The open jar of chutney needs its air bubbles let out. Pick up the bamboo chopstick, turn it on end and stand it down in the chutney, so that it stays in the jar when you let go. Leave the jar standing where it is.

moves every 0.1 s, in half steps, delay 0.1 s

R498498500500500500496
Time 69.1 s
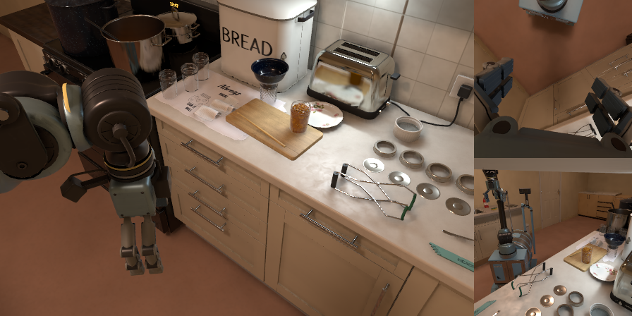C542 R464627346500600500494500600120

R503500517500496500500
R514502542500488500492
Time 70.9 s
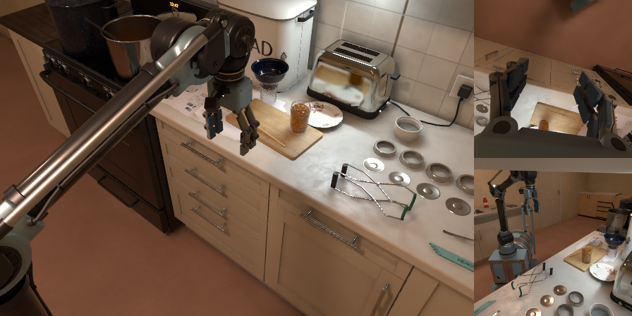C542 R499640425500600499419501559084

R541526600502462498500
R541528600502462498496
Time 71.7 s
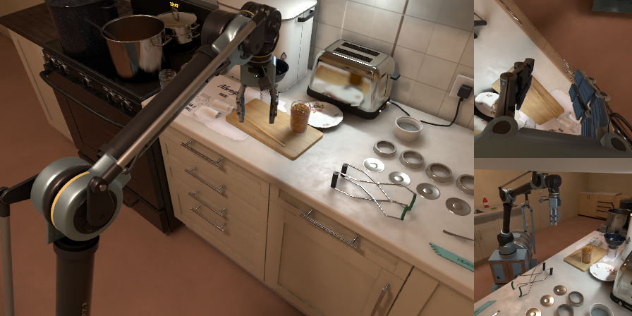C542 R515651463500600500401500511068

R531534578502460498500
R528534575502460498495
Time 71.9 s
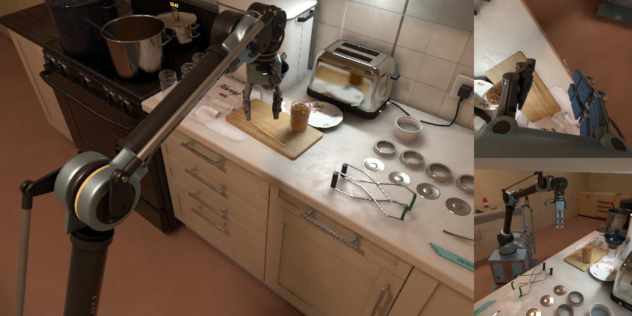C542 R520656473500600499400500492064

R528534571502462500500
R527536569500462500496
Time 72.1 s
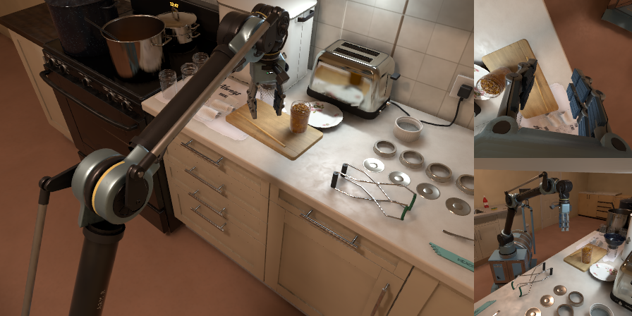C542 R523660481500600500402500478060

R526538564500462498500
R524540564502460498500
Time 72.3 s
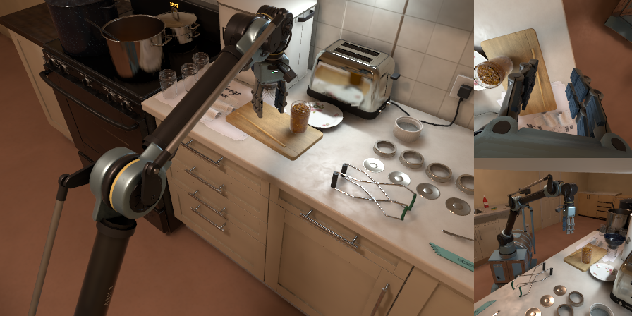C542 R526664488500600499406500465056

R523538560502460500500
R521540557500460500500
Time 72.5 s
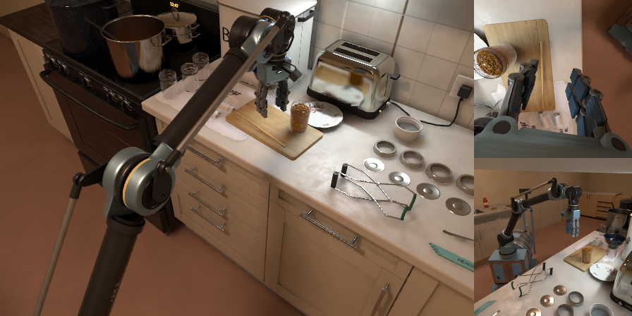C542 R529668494500600500412500452056

R517536548500466500500
R513528535500474498500
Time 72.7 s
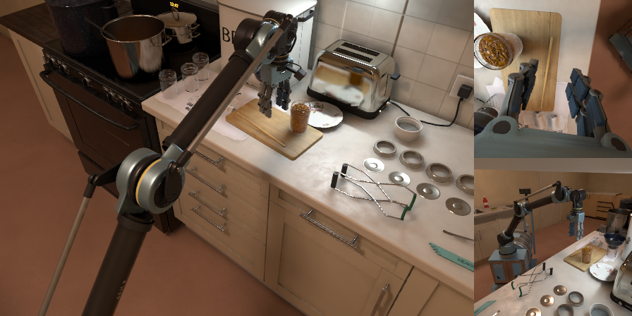C542 R531671499500600500418500443056

R506514520502484498500
R500504508
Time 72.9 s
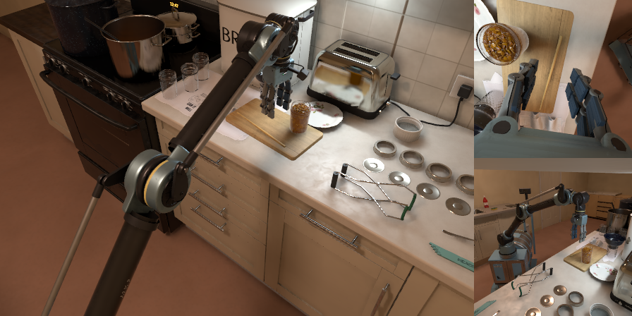C542 R533675503500600500425500433056

hold
R498498500500500500500
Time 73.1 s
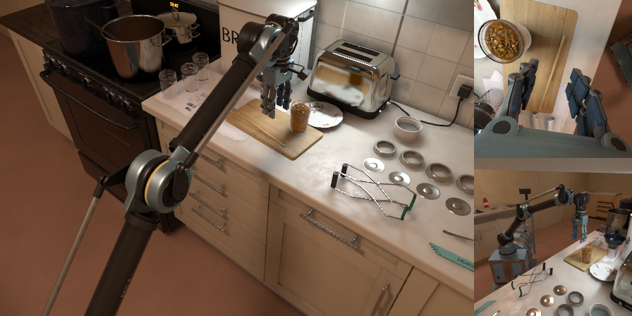C542 R533675504500600500426500432056

hold
R496498499500500500470
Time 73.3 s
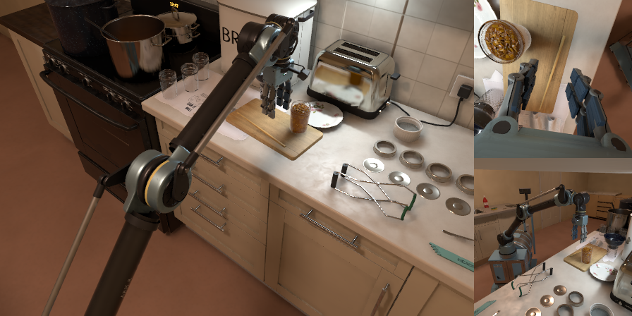C542 R533675504500600500426500432056

R491510502500502500500
R484530507500506500500
